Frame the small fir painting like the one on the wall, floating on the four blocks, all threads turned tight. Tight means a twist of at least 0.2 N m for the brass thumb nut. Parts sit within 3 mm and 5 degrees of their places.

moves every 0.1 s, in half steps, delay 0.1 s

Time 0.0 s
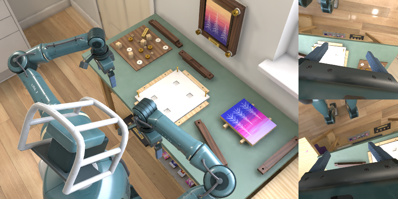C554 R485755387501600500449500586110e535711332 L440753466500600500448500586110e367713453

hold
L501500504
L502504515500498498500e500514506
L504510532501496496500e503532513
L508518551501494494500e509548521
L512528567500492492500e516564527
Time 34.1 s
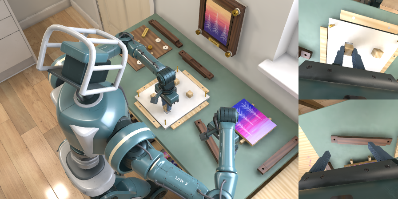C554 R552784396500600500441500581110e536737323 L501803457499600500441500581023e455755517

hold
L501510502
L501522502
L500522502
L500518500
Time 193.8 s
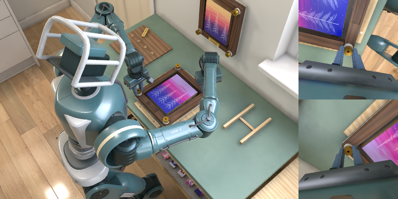C554 R549800477500600500401500487023e534752403 L468800480500600501421500439023e434735546

R500500500500450500510 L500500500500450500510
R500500500500400500508 L500500500500400500508e498502500
R500500500500382500500 L500500500500382500500
R500500500500382500500 L500500500500382500500
R500500500500382500500 L500500500500382500500
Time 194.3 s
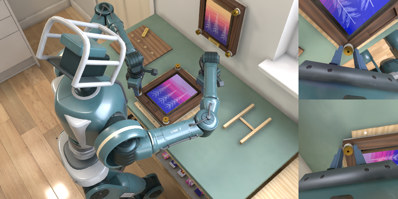C554 R549800477500600500433500426031e534750403 L468800480500600500479500402031e434735546

R500500500502380500500 L500500500502380500500e500504502
R500500500502380499500 L500500500501380502500
R500500500500382498500 L500500500501382502500
R500500500500384498500 L500500500502384500500
R500500500500382500500 L500500500502382500500e500504500
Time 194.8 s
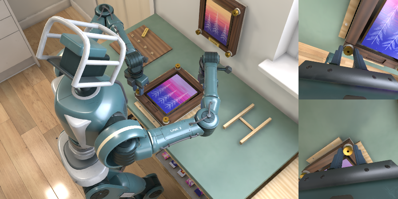C554 R549800477500600500538500408031e535748402 L468800480500600500580500440031e433737547

R500500500500382500500 L500500500502382500500
R500500502500382500500 L500502500502382500500
R498500500500382498500 L500502500502382500500
R500500500502384499500 L500500500500384500500e498502500
R500500500502380500500 L500498500500382500500
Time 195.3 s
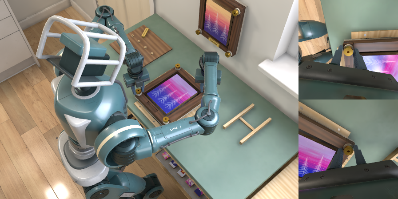C554 R548800477501600500600499493031e535746402 L468801480500600500590500545031e433740547

R500500500500380500500 L500500502502380500500
R500500500500382500500 L500500500502380500500
R500500500500382500500 L500500500502380500500
R500500500500382498500 L500500500500382502500
R500500500500382498500 L500500500500384500500e498502500
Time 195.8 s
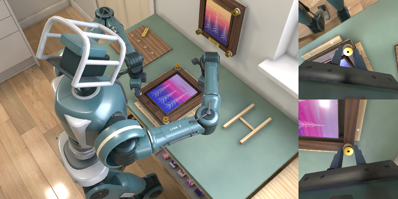C554 R549800477500600500549500587031e535745402 L468800480500600500498500600031e433741547

R500500500500380500500 L500500500502382500500
R500500500500382500500 L500500500502382500500
R500500500502384500500 L500502500500382500500
R500500500502382500500 L500500500500382500500
R500500500500388498500 L500500500502388500500e500502502
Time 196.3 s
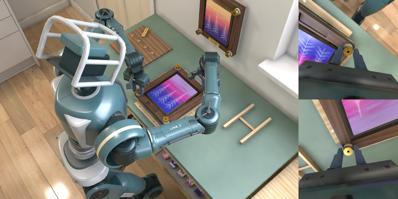C554 R549800477500600500434499575031e536743402 L468800480500600500405500531031e432744547

R500500500500400498500 L500500500502400500500
R500500500500438500500 L500500500500440500500
L500500500500480500500
R500500500500498500500
hold
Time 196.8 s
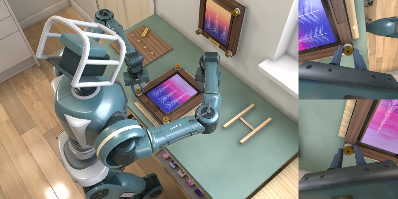C554 R549800477500600500407500536031e536743402 L468800480500600500401500484031e432745546

R500500500500508500484 L500500500500508500484
R500500500500550500500 L500500500500550500500
R500500500500594500500 L500500500498594500500
R500500500500614502500 L500500500498614500500
R500500500500620502500 L500500500498620500500e502488499
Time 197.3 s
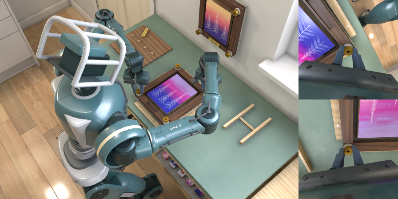C554 R549800477500600500434500575023e536743402 L468800480500600500405500531024e432744547

R500500500500618502500 L498500500498618500500
R500500500500618502500 L498500500498618500500
R500500500498618501500 L498500500498618500500e502488499
R500500498500618502500 L498500500500618500500
R500500498500618502500 L498500500500618500500
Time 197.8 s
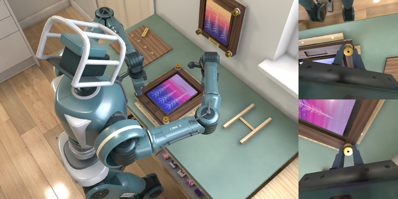C554 R549800477500600500539500592023e535744402 L469801480500600500487500599024e433742547

R500500498498618501500 L498500501498618500500
R500500498498618501500 L498500501498618500500e498490500
R500500498498620501500e498512501 L500500500498618500500
R500500498500618502500 L500500500498618500500
R500500498500618502500 L500500500498618500500
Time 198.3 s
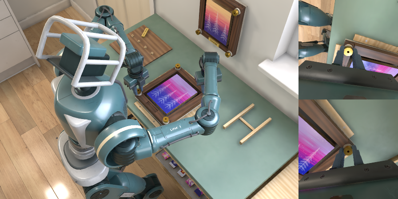C554 R549800477501600500600499505023e535746402 L468801480500600500584500555023e433739547

R500500498500618502500 L500500500498618500500e500490500
R499500498500616502500 L500500500498616500500
R498500500500618502500 L500500500498618500500
R498500500499618504500 L500500500498618500500e500492500
R498500500501620504500 L500500500498620500500
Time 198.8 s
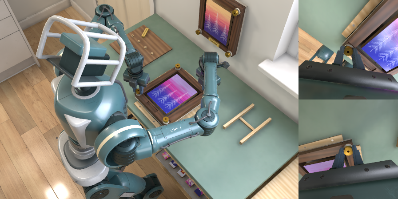C554 R549800477501600500538500407023e535748402 L468801480500600500579500439023e433737547

R500500500500618502500 L500500500498618500500
R500500500500616502500e500502502 L500500500498618500500e500492500
R500500500500618502500e498510500 L500500500498618500500
R500500500500620502500 L500500500498618500500
R500500500500618502500 L500500500496618499500
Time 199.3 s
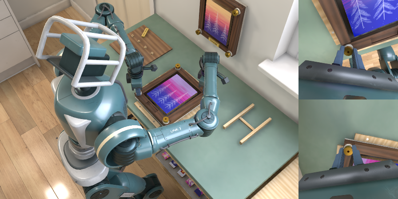C554 R549800477500600500442500419023e535749403 L468801480500600501491501400023e434736546

R500500500500612502500 L500500500496612499500e496490501
R500500500500600502500 L500500500498600500500
R500500500500560502500 L500500500498560500500
hold
R500500500500504500500
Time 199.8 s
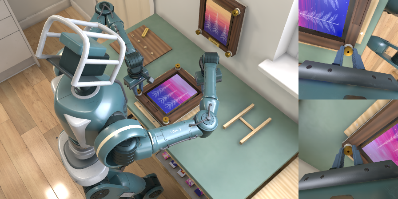C554 R549800476500600500401500486023e534751403 L468801480500600500421500438023e434734546

hold
hold
R500500500500450500510 L500500500500450502510
R500500500500400500508 L500500500500400502508
R500500500500382500500 L500500500500384500500
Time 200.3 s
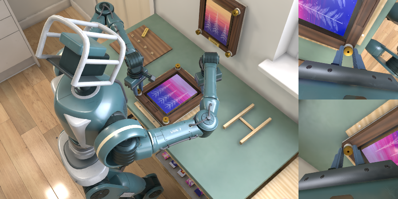C554 R549800476500600500407500462032e534751403 L468801480500600500439500420030e434734546

R500500500500380500500 L500500500502382500500e497506503
R500500500500382500500 L500500500502382500500
R500500500500384500500 L500500500502382500500
R500500500502382499500 L498500500500380500500e498504500
R500500500502382499500 L500500500500384500500
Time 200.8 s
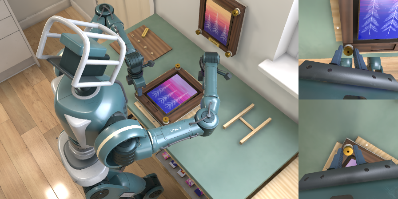C554 R549800477500600500504500400031e535748402 L468801480500600500555500416031e433737547

R500500500500380498500 L500500500502382500500
R500500502500382500500 L500502500501382502500
R500500502500380500500 L500500500500380500500
R500500500500384498500 L500500500502382500500e500504500
R498500500500382498500 L500500500501382502500
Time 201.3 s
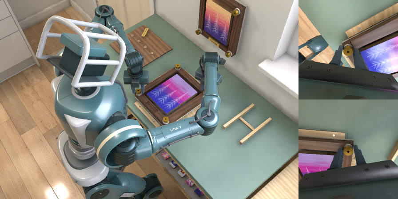C554 R549800477500600500587500451031e535747402 L468801480500600500600500502031e433739547

R500500500500382500500 L500500500501382502500
R500502500500382500500 L500500502502382500500e498506501
R500500500502382500500 L500500500502382500500
R500500500502382500500 L500500500500384500500
R500500500500382498500 L500500500500382500500
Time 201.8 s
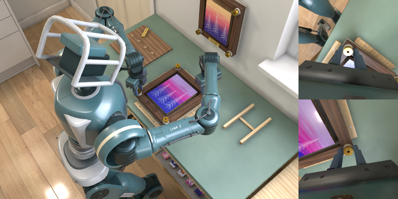C554 R549800477500600500582500558031e535745402 L468801480500600500541500591031e433741547

R500500500500384498500 L500500500502382500500e500502502
R500500500500382500500 L498500500502382500500
R500500498500382500500 L500500500502382500500
R500500500500380500500 L500502500502382500500
R500500500500380498500 L500500500500382500500
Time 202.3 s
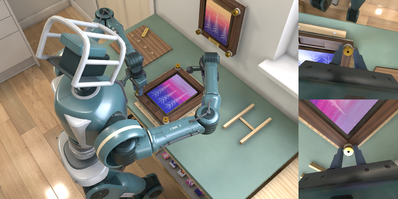C554 R549800476500600500473500596031e536744402 L468801480500600500428500570031e433743546

R500500502502382499500 L500500500500382500500e496506501
R500500500500390500500 L500500500502388500500
R500500498500400500500 L502500500502400500500
R500500500500438500500 L500500500500442500500
L500500500500480500500
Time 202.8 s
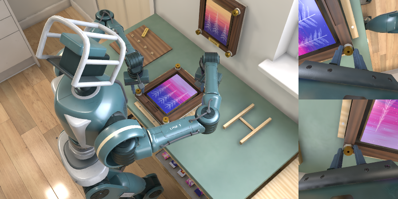C554 R549800476500600500408500540031e536743402 L468801480500600500401500488031e432745546

hold
R500500500500500500500 L500500500500500500500
hold
R500500500500508500484 L500500500500508500484
R500500500500550500500 L500500500500550500500
R500500500500594500500 L500500500498594500500e502486499
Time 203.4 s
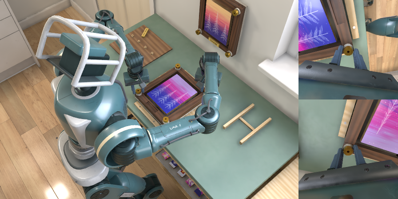C554 R549800477500600500410500543025e536743402 L468801480500600500400500492026e432745546

R500500500500614500500 L500500500498614500500
R500500500500618502500 L500500500498618500500
R500500500500618502500 L500500500498618500500
R500500500500618502500 L498500500498618500500e500490500
R500500500500618502500 L498500500498618500500
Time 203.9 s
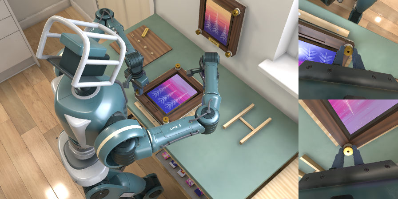C554 R549800477500600500483500599024e536744402 L468801480500600500437500577023e433743546

R500500500500620500500 L498500500498620500500
R500500500498620500500e498512500 L498500500498618500500e497488503
R500500500498620501500 L498500500498618501500
R500500500500618502500 L498500500498618501500
R500500500500618500500 L498500501498620501500
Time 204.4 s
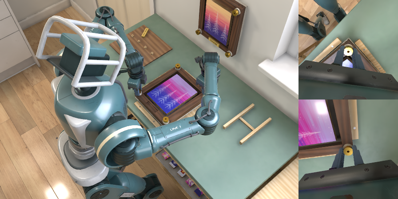C554 R549800477500600500588500548024e535746402 L468801480500600501552499586023e433740546

R500500500500618500500 L500500502498618501500e498492501
R500500500500618502500 L500500502498618501500
R500500500500620502500 L500500500498620500500e500490500
R500500500498618501500 L500500500498618500500
R500500500500618502500 L500500500498618500500
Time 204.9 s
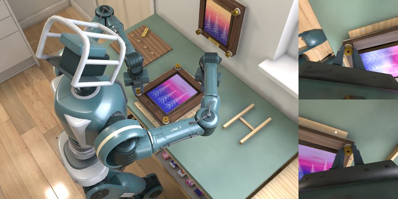C554 R549800477500600500587500451024e535747402 L468801480500600500600500501023e433739547

R500500500500618502500 L500500500498618500500e500490500
R500500500500618500500 L500500500498618500500
R500500500500618500500 L500500500498618500500
R500500500500620502500 L502500500498620500500
R500500500500618502500 L502500500498618500500e498488501
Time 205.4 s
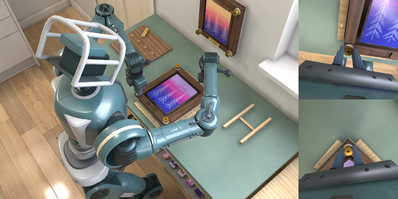C554 R549800477500600500494500400023e535749402 L468801480500600501545501411023e434737546

R500500500500618502500 L502500500496618499500
R500500500500618502500 L502500499496618499500
R500500500500614502500 L500500498498610500500
R500500500500600502500 L500500498498596500500e500492500
R500500500500562502500 L500500498498560500500
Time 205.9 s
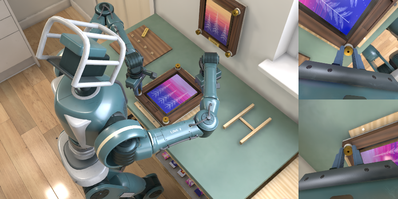C554 R549800477501600500408501461023e534751402 L468801480500600501441501419023e434735546

L500500498498522501500
hold
hold
R500500500500450500510 L500500498498450500510
R500500500500400500508 L500500498498400500508
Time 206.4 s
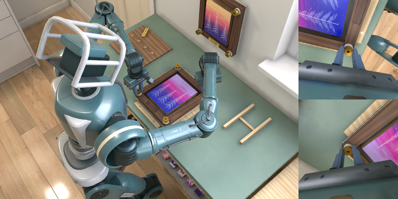C554 R549800477501600500401501487023e534752403 L468801480500600501421500438023e434734546

R500500500500384500500 L500500498500382502500
R500500500500384500500 L500500500500380502500e498504501
R500500500500382500500 L500502500502382500500
R500500500500382500500 L500502500502382500500
R500500500500382500500 L500500500500382500500
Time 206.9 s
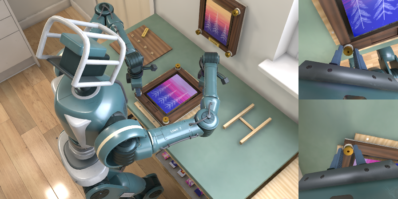C554 R549800477500600500472500404031e535749402 L468801480500600500524500403031e434737546

R500500500500380498500 L500498500502380500500
R498500500500380498500 L500500500501382502500e502500500
R500500500500382500500 L500500500502382500500
R500500500500382500500 L500500502502382500500
R500500500502382500500 L500500500500382500500
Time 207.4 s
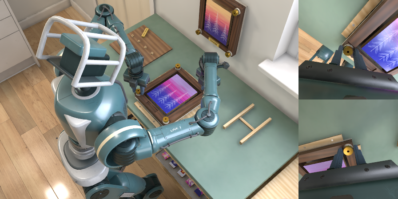C554 R549800477500600500566500425031e535747402 L468801480500600500595500469031e433738546

R500500500502382500500 L500500500500382500500
R500500500500382498500 L500500500501380502500
R500500500500380498500 L500500500501380502500
R500500500500380500500 L500500500502382500500e500504500
R500500500500384500500 L500502500502384500500
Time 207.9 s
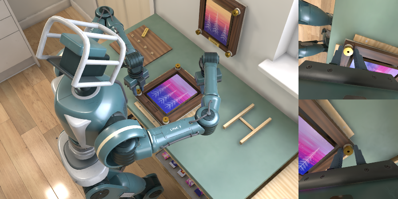C554 R549800477500600500596500528031e535745402 L468801480500600500568500573031e433741547

R500500500500384500500 L500500500502382500500
R500500500500382500500 L500500500502382500500
R500500500502382500500 L500500500500382500500e496506501
R500500500502382499500 L500500500500382500500
R500500500500382498500 L500500500502382500500
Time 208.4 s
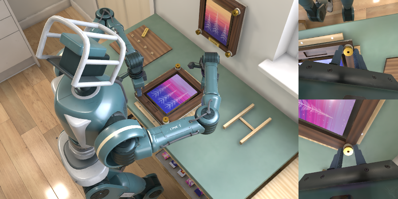C554 R549800477500600500518500598031e535744402 L468801480500600500465500594031e433743547

R500500500500380500500 L500500500502380500500
R500500500500380500500 L500500500502382500500e500506500
R500500500500386498500 L500500500502388500500
R500500500500400498500 L500500500500402500500
R500502500500440500500 L500500500500440500500
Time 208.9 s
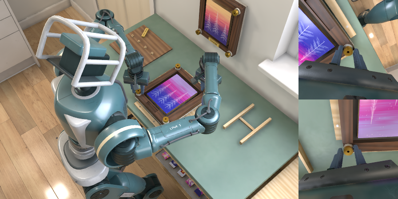C554 R549800477500600500414500552031e536743402 L468801480500600500400500502031e432746546

R500500500500480500500 L500500500500480500500
L500500500
L500500502500500500500
R500500500500508500484 L500500500500508500484
R500500500500550502500 L500500500500550500500
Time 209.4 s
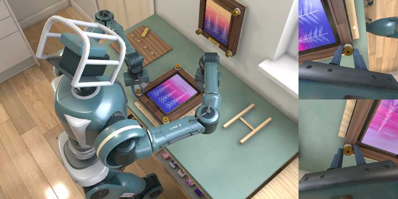C554 R549800477500600500407500536031e536743402 L468801480500600500401500484031e432746546

R500500500500594502500 L500500500500594500500e504486501
R500500500498614500500 L500500500498614500500
R500500500498620500500 L500500500498618500500
R500500500500618502500 L500500500498618500500
R500500500500618502500 L500500500498620500500e502490499
